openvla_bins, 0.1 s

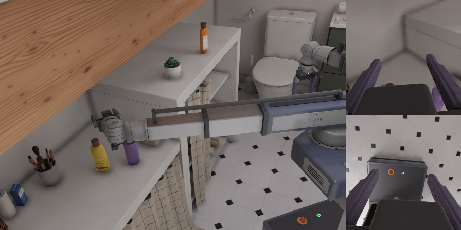R 622 -97 1537, 8 81 58, 95 -24 19, 80. L -270 -2 1242, -36 -25 90, 91 -30 29, 74. Camera 1733, -8 -81 -58

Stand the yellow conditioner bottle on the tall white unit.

128 128 128 128 128 128 255 122 135 122 126 128 129 236
